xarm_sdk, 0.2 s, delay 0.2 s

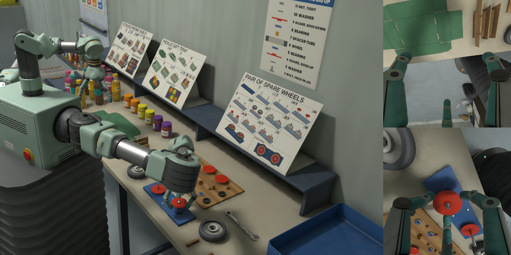R 262 -436 51, 0 0 -100, -14 99 0, 56, tips 0 -35 147, 32 18 146, -31 18 146. L 478 192 250, 0 0 -100, 0 -100 0, 142, tips 0 82 147, 71 -41 147, -71 -41 147. Base. Camera -640 -1026 923, 76 46 -46, 54 -84 4
right.set_servo_cartesian([262.0, -435.7, 50.7, 179.9, 0.0, -171.9])
right.set_gripper_position(332)
right.move_thumb(0.0, -35.2, 146.9)
right.move_index(31.7, 18.0, 146.2)
right.move_middle(-30.8, 18.0, 145.9)
left.set_servo_cartesian([478.3, 191.6, 249.8, -179.9, 0.1, 0.0])
left.set_gripper_position(850)
left.move_thumb(0.0, 82.0, 146.6)
left.move_index(71.1, -41.0, 146.5)
left.move_middle(-71.1, -41.0, 146.5)
base.move(0.0, 0.0, 0.0)

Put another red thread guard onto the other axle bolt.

right.set_servo_cartesian([261.5, -435.5, 38.7, 179.9, 0.0, -171.9])
right.set_gripper_position(246)
right.move_thumb(0.0, -30.7, 146.1)
right.move_index(24.5, 13.9, 144.4)
right.move_middle(-24.1, 15.1, 144.3)
left.set_servo_cartesian([478.5, 191.5, 249.8, -179.9, 0.1, 0.0])
base.move(0.0, -0.1, 0.0)
